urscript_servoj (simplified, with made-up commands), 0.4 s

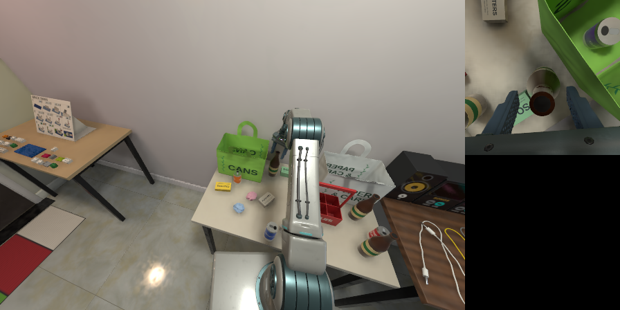R joints 8 56 -6 63 12 72 29, 675 -100 895, -15 15 -98, 72 69 0, 58. Torso joints 513. Base. Head 1 44. Camera 6 151 1528, 72 1 -69, 2 -100 0
servoj([0.1480, 0.9721, -0.1101, 1.0954, 0.2160, 1.2639, 0.5038])
rq_move(121)
set_torso([0.513])
set_base([0.000, 0.000, 0.0000])
set_head([0.0158, 0.7666])

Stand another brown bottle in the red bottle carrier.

servoj([0.1471, 0.9878, -0.1087, 1.0988, 0.2175, 1.2452, 0.5028])
rq_move(223)
